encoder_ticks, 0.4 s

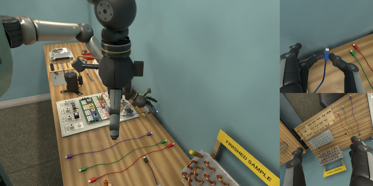R joints 141 20 -127 94 -72 46 65, 539 -147 523, 0 0 -100, 0 100 0, 126, tips 0 -75 145, 23 74 147, 0 74 147, -23 74 147. L joints 82 49 -133 81 3 -25 -157, 708 387 123, 76 1 -65, -2 -100 -4, 9, tips 0 15 143, 23 -74 147, 0 -12 145, -23 -84 143. Torso joints 926. Base. Camera 574 -517 807, 4 85 -53, 100 -2 5
3653,2276,601,3117,1231,2569,2793,126,0,-75,145,23,74,147,0,74,147,-23,74,147,2980,2606,529,2965,2084,1761,261,9,0,15,143,23,-74,147,0,-12,145,-23,-84,143,926,0,0,2048

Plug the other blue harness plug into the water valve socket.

3653,2276,601,3117,1231,2568,2793,126,0,-75,145,23,74,147,0,74,147,-23,74,147,3075,2732,568,3196,1991,1664,214,0,0,-24,114,23,-77,146,0,40,94,-23,-81,144,926,0,0,2048
